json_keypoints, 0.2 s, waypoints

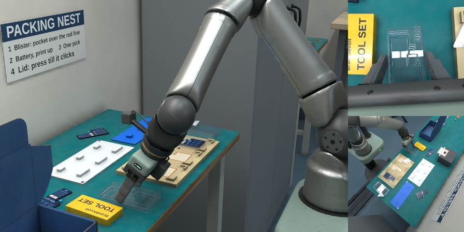R 449 253 24, 50 2 -86, 3 -100 0, 65. Camera -36 1035 527, 41 -85 -34, -90 -44 1
{"arm": {"points": [388.6, 251.3, 127.8, 447.5, 295.9, 24.0, 450.3, 210.5, 24.1]}}

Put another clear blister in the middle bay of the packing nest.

{"arm": {"points": [389.0, 250.5, 139.3, 447.9, 293.9, 35.5, 450.7, 210.7, 35.6]}}
